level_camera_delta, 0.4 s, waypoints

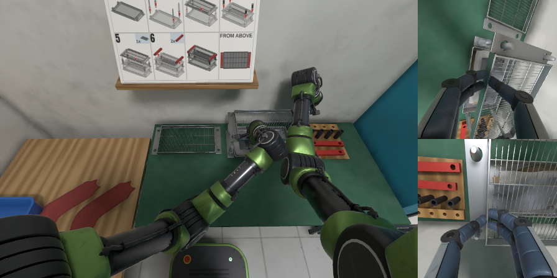R 419 655 576, 0 100 0, -99 0 -13, 0, tips 0 -8 145, 12 8 146, -12 5 146. L 171 657 456, -5 93 37, -14 -38 92, 0, tips 0 7 144, 12 -8 146, -12 -11 145. Base. Head 0 55. Camera 1626, 0 82 57, 100 0 0

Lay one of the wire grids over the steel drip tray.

R500510500501499499500t500521488i500478488m500488494 L500510500501499500500t500482491i500516493m500518492 B500500500
